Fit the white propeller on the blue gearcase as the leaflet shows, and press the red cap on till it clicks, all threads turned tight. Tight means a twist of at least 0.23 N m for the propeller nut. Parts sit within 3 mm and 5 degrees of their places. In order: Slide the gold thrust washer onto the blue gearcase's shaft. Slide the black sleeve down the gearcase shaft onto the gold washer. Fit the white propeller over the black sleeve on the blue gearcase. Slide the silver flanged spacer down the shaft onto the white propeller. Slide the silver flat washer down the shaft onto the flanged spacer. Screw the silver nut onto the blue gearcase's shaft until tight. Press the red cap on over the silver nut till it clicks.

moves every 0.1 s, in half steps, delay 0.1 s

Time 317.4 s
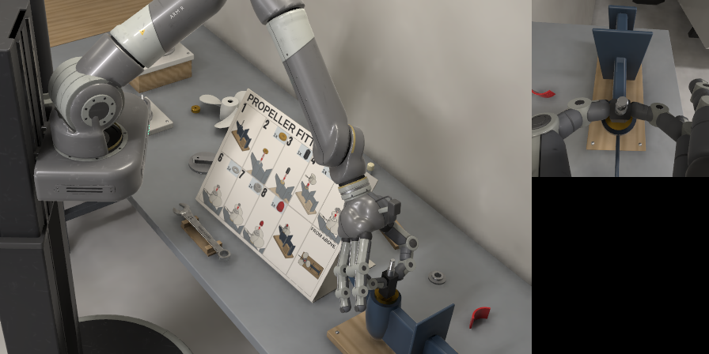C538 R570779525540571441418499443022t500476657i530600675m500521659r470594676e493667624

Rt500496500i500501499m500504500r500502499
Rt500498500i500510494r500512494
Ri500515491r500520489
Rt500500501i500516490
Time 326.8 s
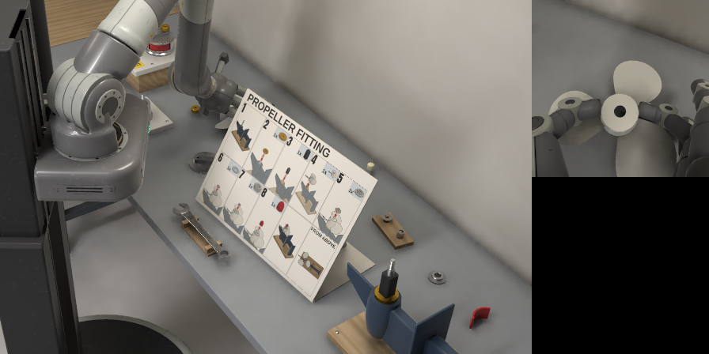C538 R490813723537568563586500449044t500465659i530601674m500532661r470600674e468670656

R499488498t500509496i500498500m500486494r500497501
R499476498t500510496
R499462498i500498501
R503448495i500497501m500485494
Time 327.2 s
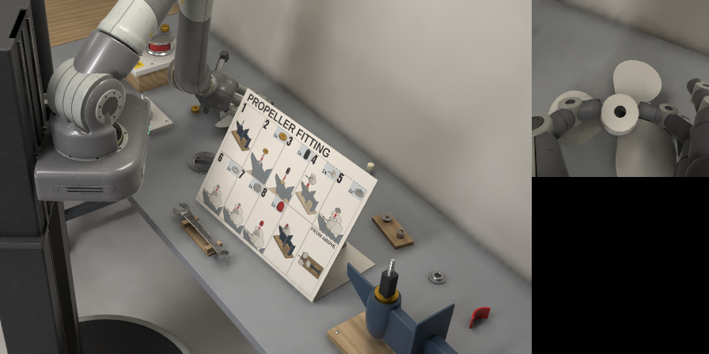C538 R490811723537568563586500449044t500465658i530597675m500532660r470595676e468668655

R519434480500506500500
R537428462500512500500e473436452
R549428448500516500500
R554432442498518501500
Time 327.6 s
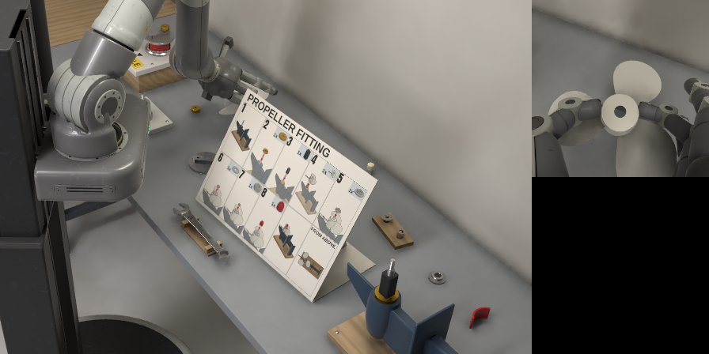C538 R494798719540568561583500445043t500465658i530594676m500532660r470595676e463657646

R558434441498518501500
R560432441500518500500
R560432441499518498500
R557434439499518498500
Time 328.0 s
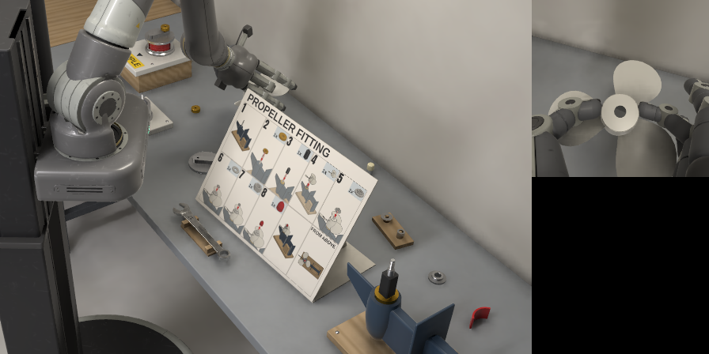C538 R507783706548568555575501434043t500465658i530594676m500532660r470595676e459644633

R558434441500520500500
R558432441500520500500
R556434436500520500500
R553438432500520500500
